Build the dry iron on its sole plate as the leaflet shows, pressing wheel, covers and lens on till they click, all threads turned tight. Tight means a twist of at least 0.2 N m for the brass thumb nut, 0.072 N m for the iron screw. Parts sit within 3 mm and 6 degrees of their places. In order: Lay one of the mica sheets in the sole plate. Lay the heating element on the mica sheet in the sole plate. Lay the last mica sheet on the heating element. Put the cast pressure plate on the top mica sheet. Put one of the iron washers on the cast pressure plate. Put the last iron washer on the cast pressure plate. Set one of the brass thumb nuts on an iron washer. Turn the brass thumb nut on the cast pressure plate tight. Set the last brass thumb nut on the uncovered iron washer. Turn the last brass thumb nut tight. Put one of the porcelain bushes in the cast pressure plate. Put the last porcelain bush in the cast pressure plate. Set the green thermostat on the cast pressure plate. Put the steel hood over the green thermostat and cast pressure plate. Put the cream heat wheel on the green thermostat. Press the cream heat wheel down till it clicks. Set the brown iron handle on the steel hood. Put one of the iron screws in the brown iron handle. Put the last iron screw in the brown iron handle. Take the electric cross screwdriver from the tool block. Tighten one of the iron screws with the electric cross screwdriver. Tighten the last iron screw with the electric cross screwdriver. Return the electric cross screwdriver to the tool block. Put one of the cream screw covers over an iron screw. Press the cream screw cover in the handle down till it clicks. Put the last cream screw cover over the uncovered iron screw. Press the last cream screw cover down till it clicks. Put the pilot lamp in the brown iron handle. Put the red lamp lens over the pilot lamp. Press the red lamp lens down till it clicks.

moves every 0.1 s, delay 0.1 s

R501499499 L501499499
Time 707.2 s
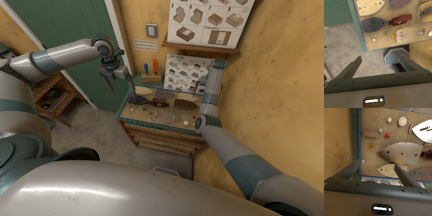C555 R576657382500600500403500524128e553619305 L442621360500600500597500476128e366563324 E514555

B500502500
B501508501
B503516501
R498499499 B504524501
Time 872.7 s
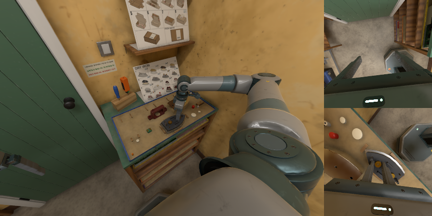C544 R528645373500600500464500407028e610567353 L366624273500600500583500556128e341567193 E466544

R500499497500430500500
R501499497501427500500
R501499497501426500500
R502499497500426500500
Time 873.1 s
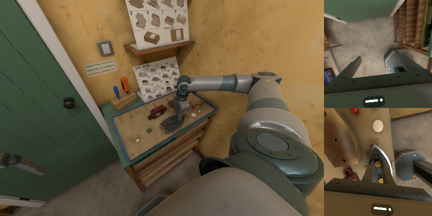C544 R528645372500600500535500406028e610567353 L366624273500600500583500556128e341567193 E466544

R502499497500426500500e499496501
R503499498500426500500
R503499499500429500497
R502499499500463500500
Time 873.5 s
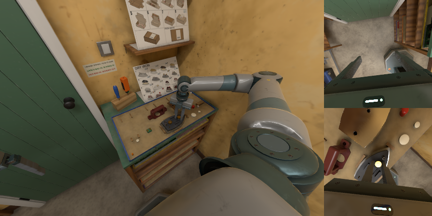C544 R528645371500600500593500464028e610566353 L366624273500600500583500556128e341567193 E466544

R500499499500509500497
R498499500500547500500
R498499500500565500500
R498499501501571500500e498501502
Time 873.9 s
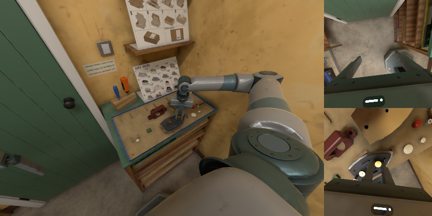C544 R528645371500600500597500476025e610566353 L366624273500600500583500556128e341567193 E466544

R498499501501573500500
R499499501501574500500
R499499501500575500500
R500499501500575500500
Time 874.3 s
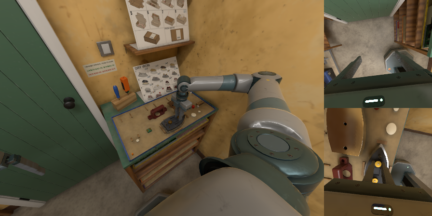C544 R528645372500600500549500413024e610566353 L366624273500600500583500556128e341567193 E466544

R501499501500575500500
R501499501500561500500e499499501
R501499500500538500500
hold
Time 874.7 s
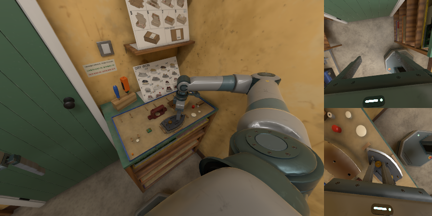C544 R528645373500600500468500405024e610567353 L366624273500600500583500556128e341567193 E466544

hold
hold
hold
R500499497500476500503
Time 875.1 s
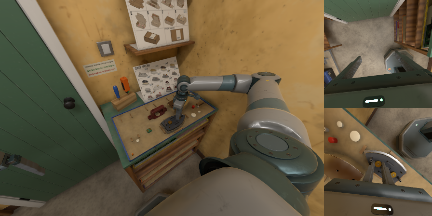C544 R528645373500600500455500411024e610567353 L366624273500600500583500556128e341567193 E466544

R500499497500452500500
R500499496500433500500
R500499497500426500500
R501499497500425500500
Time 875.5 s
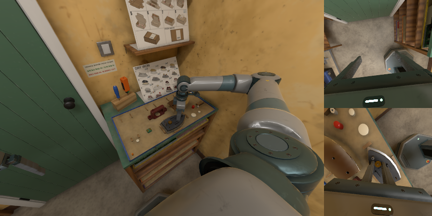C544 R528645372500600500494500400027e610567353 L366624273500600500583500556128e341567193 E466544

R501499497500425500500
R502499497500426500500e502496500
R502499498500427500500
R503499498500427500500
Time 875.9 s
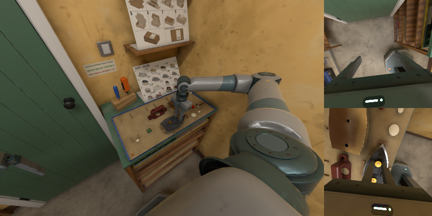C544 R528645371500600500572500431027e610567353 L366624273500600500583500556128e341567193 E466544

R503499499500431500497
R502499499500466500500
R500499499500511501496
R499499499500549501497
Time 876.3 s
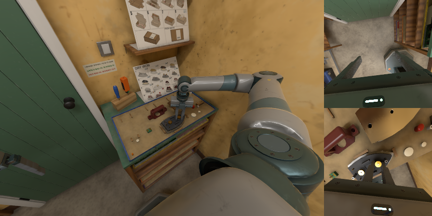C544 R529645371500600500600500497024e611566353 L366624273500600500583500556128e341567193 E466544

R498499500500567500500e498501502
R498499500500573500500
R498499501500574500500
R499499501500574500500
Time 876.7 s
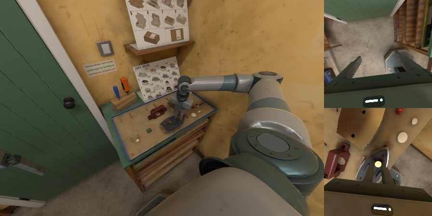C544 R528645372500600500579500439023e610566353 L366624273500600500583500556128e341567193 E466544

R499499501500574500500
R500499501500574500500e496502502
R500499501500574500500
R500499501500557500505
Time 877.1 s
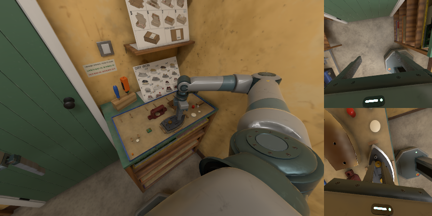C544 R528645372500600500506500400023e610567353 L366624273500600500583500556128e341567193 E466544

R500499499500513500500
R500499497500469500500
R500499497500440500500e498497502
R501499497500430500500
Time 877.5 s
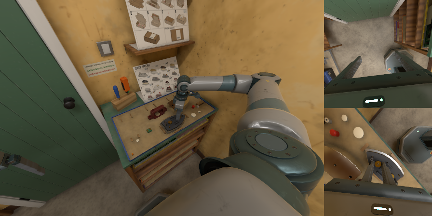C544 R528645372500600500475500403028e610567353 L366624273500600500583500556128e341567193 E466544

R501499497500427500500
R502499497500426500500
R502499497501426500500
R502499498501426500500
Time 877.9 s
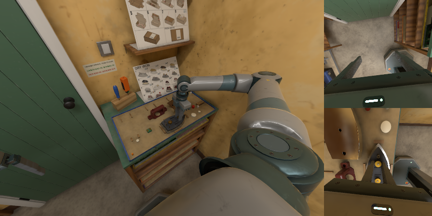C544 R528645372500600500554500416028e610566353 L366624273500600500583500556128e341567193 E466544

R502499498500426500500
R503499499500429500497e501495500
R502499499500463500500
R500499499500509500497
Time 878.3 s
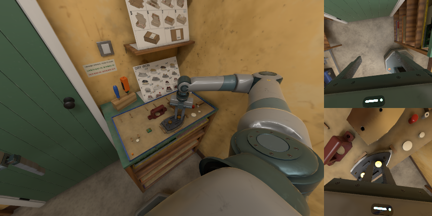C544 R528645371500600500599500484026e610566353 L366624273500600500583500556128e341567193 E466544

R499499499500547500500
R498499500500565500500
R498499500500571500500
R498499501500573500500
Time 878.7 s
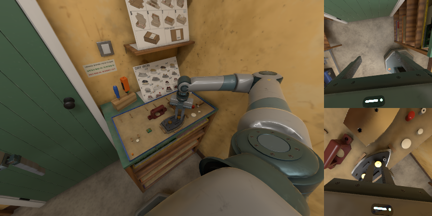C544 R528645371500600500591500458024e610566353 L366624273500600500583500556128e341567193 E466544

R499499501500574500500
R499499501500575500500e498499502
R500499501501575500500
R500499501501575500500
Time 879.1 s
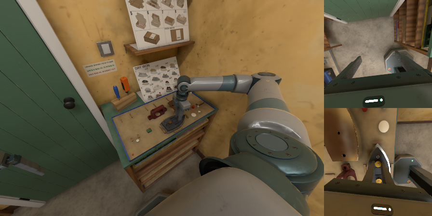C544 R528645372500600500529500404024e610567353 L366624273500600500583500556128e341567193 E466544

R501499501500561500500
R500499500500538500500
hold
hold
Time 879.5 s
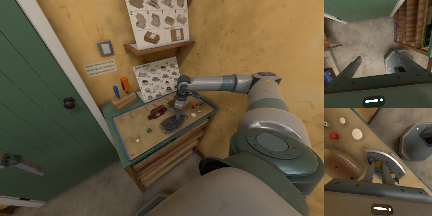C544 R528645373500600500459500409024e610567353 L366624273500600500583500556128e341567193 E466544

hold
hold
R500499498500476500504
R500499497500452500500
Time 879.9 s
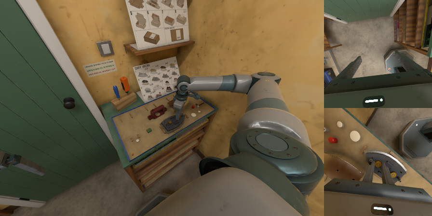C544 R528645373500600500455500411024e610567353 L366624273500600500583500556128e341567193 E466544

R500499496500433500500
R501499496500427500500
R501499497500425500500
R502499497500424500500e499496501
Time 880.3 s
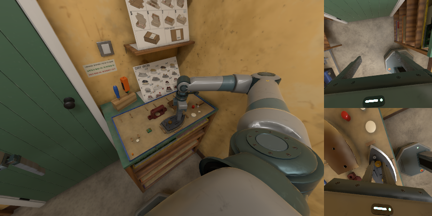C544 R528645372500600500516500401028e610567353 L366624273500600500583500556128e341567193 E466544

R502499497500425500500
R502499498500427500500
R503499498500428500500
R503499499500431500497
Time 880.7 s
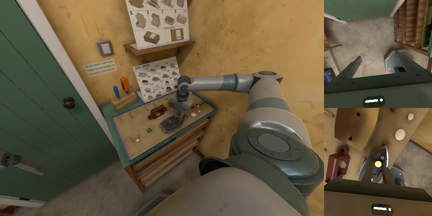C544 R528645371500600500585500447028e610566353 L366624273500600500583500556128e341567193 E466544

R502499499500466500500
R500499499500511500497
R498499500500549500500e498500502
R498499500500567500500
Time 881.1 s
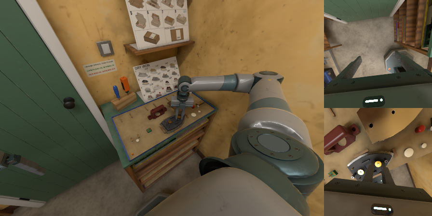C544 R528645371500600500600500492024e611566353 L366624274500600500583500556128e341567193 E466544

R498499501500573500500
R498499501500574500500
R499499501500574500500
R500499502500574500500
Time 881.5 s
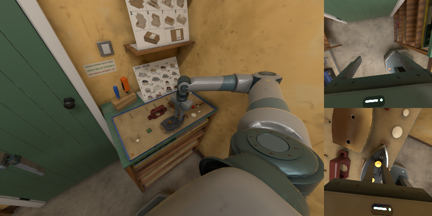C544 R528645372500600500564500423024e610566353 L366624274500600500583500556128e341567193 E466544

R500499501500574500500e497500502
R501499501500574500500
R501499501500557500504
R501499499500513500500
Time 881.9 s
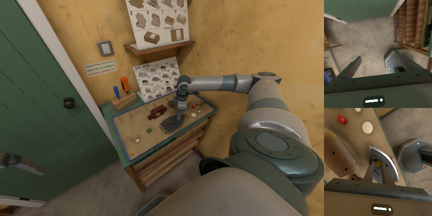C544 R528645372500600500485500401024e610567353 L366624273500600500583500556128e341567193 E466544

R500499498500469500500
R500499497500440500500
R500499497500430500500
R501499497501427500500
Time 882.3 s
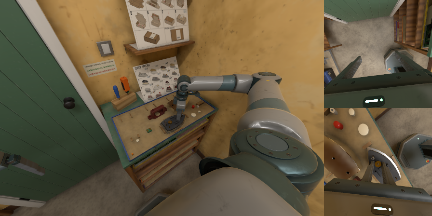C544 R528645372500600500494500400028e610567353 L366624273500600500583500556128e341567193 E466544

R501499497501426500500e499497501
R502499497501426500500
R502499497500426500500
R503499498500426500500
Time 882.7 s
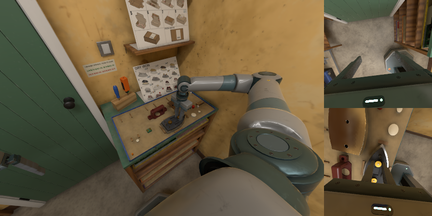C544 R528645372500600500570500429028e610566353 L366624273500600500583500556128e341567193 E466544

R503499498500429500497
R502499499500463500500
R500499499500508500497e498497502
R499499500500547500500
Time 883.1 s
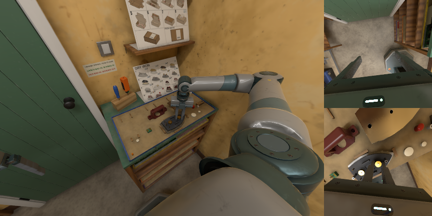C544 R529645371500600500600500497025e611566352 L366624273500600500583500556128e341567193 E466544

R498499500500565500497
R498499500500571500500
R498499501500573500500
R499499501500575500500
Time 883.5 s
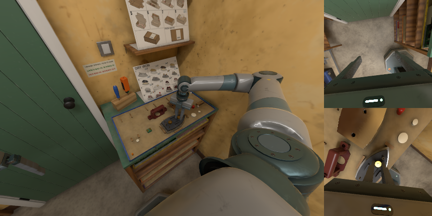C544 R528645371500600500580500441023e610566353 L366624273500600500583500556128e341567193 E466544

R499499501500575500500
R500499501500576500500
R500499501500575500500e497500502
R501499501500561500500
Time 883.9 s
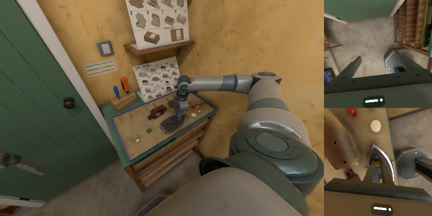C544 R528645372500600500508500400023e610567353 L366624273500600500583500556128e341567193 E466544

R501499500500537500500
hold
hold
hold
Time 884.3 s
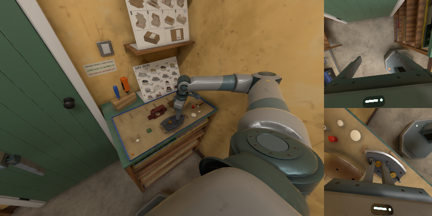C544 R528645373500600500456500410023e610567353 L366624273500600500583500556128e341567193 E466544

hold
R500499498500476500505
R500499497500452500500
R500499496500433500500
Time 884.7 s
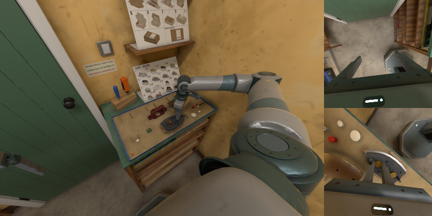C544 R528645373500600500460500408025e610567353 L366624273500600500583500556128e341567193 E466544

R500499496500427500500
R501499497500425500500
R501499497501425500500
R502499498501426500500e501496500
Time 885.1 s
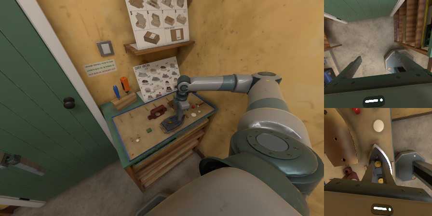C544 R528645372500600500537500407028e610567353 L366624273500600500583500556128e341567193 E466544

R502499498500427500500
R503499498500428500500
R503499498500431500497
R502499499500466500496
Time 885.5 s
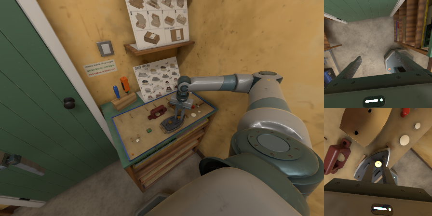C544 R528645371500600500594500466028e610566353 L366624273500600500583500556128e341567193 E466544

R500499499500511500500
R498499500500549500497
R498499500500567500500e498501502
R498499501500573500500
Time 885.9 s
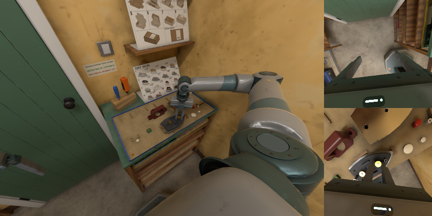C544 R528645371500600500597500476024e610566353 L366624273500600500583500556128e341567193 E466544

R498499501500574500500
R499499501501574500500
R500499501501574500500
R500499501500574500500e497499502
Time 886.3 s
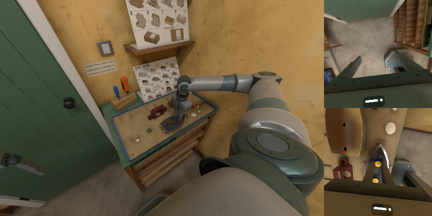C544 R528645372500600500547500412024e610567353 L366624273500600500583500556128e341567193 E466544

R501499501500574500500
R501499501500557500504
R501499499500513500500
R500499497500469500500
